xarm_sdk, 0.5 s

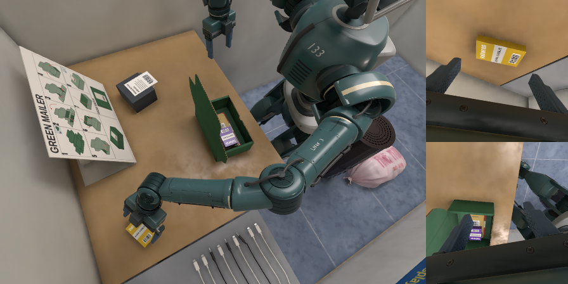R 340 -142 222, -10 12 -99, -82 -57 1, 82. L 659 424 72, 36 35 -86, -69 72 0, 110. Base. Camera 487 466 766, -12 -39 -91, -99 13 7
right.set_servo_cartesian([339.6, -142.5, 221.8, 179.6, 9.0, -55.1])
right.set_gripper_position(631)
left.set_servo_cartesian([658.9, 424.0, 71.6, -179.9, 30.2, -136.1])
left.set_gripper_position(850)
base.move(0.0, 0.0, 0.0)

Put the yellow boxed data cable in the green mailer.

right.set_servo_cartesian([339.6, -142.5, 221.8, 179.6, 9.0, -55.0])
left.set_servo_cartesian([670.1, 436.2, 19.5, -179.9, 30.1, -136.1])
left.set_gripper_position(541)
base.move(-0.2, 0.0, 0.0)
